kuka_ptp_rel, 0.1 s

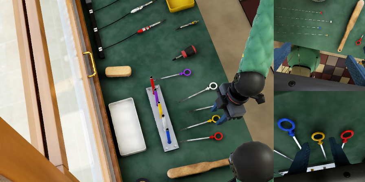R joints -25 116 10 135 68 -48 68, 626 -404 36, 43 0 -90, -1 100 0, 40. L joints 93 15 -64 101 97 -116 89, 678 -103 304, 0 0 -100, 0 -100 0, 110. Torso joints 489. Camera 856 85 1311, 0 -46 -89, -96 24 -13

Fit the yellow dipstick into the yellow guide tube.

R: PTP_REL {A1 -0.81, A2 -0.01, A3 0.20, A4 -0.13, A5 -0.74, A6 0.21, A7 0.47}
